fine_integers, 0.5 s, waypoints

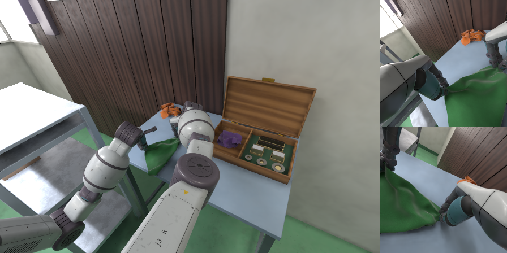R 908 215 871, -1 3 -100, 34 94 2, 0, tips 20 46 154, 29 65 156, 3 61 155. L 721 304 908, 17 0 -98, -49 -87 -8, 0, tips 20 -46 154, 31 -61 154, 4 -57 153. Base. Camera 289 -304 1554, 65 45 -61, 52 -85 -8
90808,21490,87147,-5476,-30781,-427,0,2043,4600,15394,2866,6510,15551,316,6066,15464,72051,30361,90838,-29834,7949,-2605,0,2017,-4602,15371,3073,-6093,15444,414,-5749,15286,0,0,0

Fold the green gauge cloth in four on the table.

90669,20618,90068,-5934,-30533,-875,0,2610,8387,13705,2876,3886,14353,698,4963,14840,72101,30366,90793,-29835,7948,-2599,21,2601,-8313,13688,2775,-3724,14304,658,-4950,14816,0,-5,1
